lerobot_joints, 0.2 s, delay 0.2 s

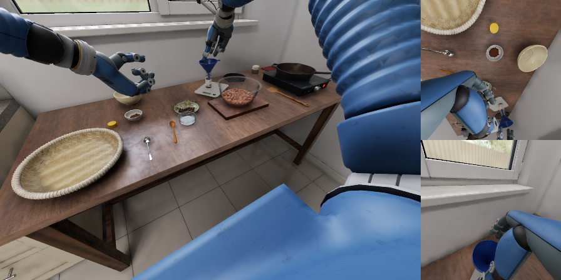R joints 132 21 6 53 -36 -36 60, 975 -538 223, 33 25 -91, 64 -77 2, 131, tips 26 -4 198, 42 154 200, 11 153 199, -18 64 106. L joints 135 9 37 90 38 -16 107, 817 -134 245, 57 -82 6, 10 14 99, 40, tips 26 -42 198, 42 -108 199, 12 -108 199, -18 -64 106. Torso joints 94. Camera 96 -45 444, 64 -37 -67, -49 -87 0
{"right_j1.pos": 131.9, "right_j2.pos": 20.6, "right_j3.pos": 5.9, "right_j4.pos": 53.3, "right_j5.pos": -35.6, "right_j6.pos": -35.6, "right_j7.pos": 60.4, "right_grip.pos": 85, "right_thumb_x.pos": 25.9, "right_thumb_y.pos": -3.7, "right_thumb_z.pos": 197.6, "right_index_x.pos": 42.0, "right_index_y.pos": 153.6, "right_index_z.pos": 199.6, "right_middle_x.pos": 10.8, "right_middle_y.pos": 153.5, "right_middle_z.pos": 199.2, "right_ring_x.pos": -18.4, "right_ring_y.pos": 64.2, "right_ring_z.pos": 105.8, "left_j1.pos": 135.3, "left_j2.pos": 9.2, "left_j3.pos": 36.8, "left_j4.pos": 90.2, "left_j5.pos": 38.2, "left_j6.pos": -15.8, "left_j7.pos": 106.6, "left_grip.pos": 26, "left_thumb_x.pos": 26.5, "left_thumb_y.pos": -41.8, "left_thumb_z.pos": 197.9, "left_index_x.pos": 41.9, "left_index_y.pos": -108.0, "left_index_z.pos": 199.4, "left_middle_x.pos": 11.6, "left_middle_y.pos": -108.0, "left_middle_z.pos": 199.1, "left_ring_x.pos": -18.3, "left_ring_y.pos": -64.5, "left_ring_z.pos": 106.1, "t1.pos": 93.5}

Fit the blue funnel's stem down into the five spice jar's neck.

{"right_j1.pos": 146.8, "right_j2.pos": 19.1, "right_j3.pos": 0.0, "right_j4.pos": 71.2, "right_j5.pos": -36.9, "right_j6.pos": -32.8, "right_j7.pos": 64.7, "right_grip.pos": 85, "right_thumb_x.pos": 25.9, "right_thumb_y.pos": -3.7, "right_thumb_z.pos": 197.7, "right_index_x.pos": 42.0, "right_index_y.pos": 153.7, "right_index_z.pos": 199.6, "right_middle_x.pos": 10.8, "right_middle_y.pos": 153.7, "right_middle_z.pos": 199.2, "right_ring_x.pos": -18.4, "right_ring_y.pos": 64.2, "right_ring_z.pos": 105.7, "left_j1.pos": 135.2, "left_j2.pos": 9.0, "left_j3.pos": 36.7, "left_j4.pos": 90.0, "left_j5.pos": 38.2, "left_j6.pos": -15.9, "left_j7.pos": 106.7, "left_grip.pos": 26, "left_thumb_x.pos": 26.3, "left_thumb_y.pos": -41.9, "left_thumb_z.pos": 197.5, "left_index_x.pos": 41.9, "left_index_y.pos": -108.1, "left_index_z.pos": 199.3, "left_middle_x.pos": 11.5, "left_middle_y.pos": -108.0, "left_middle_z.pos": 199.0, "left_ring_x.pos": -18.3, "left_ring_y.pos": -64.5, "left_ring_z.pos": 106.2, "t1.pos": 93.5}
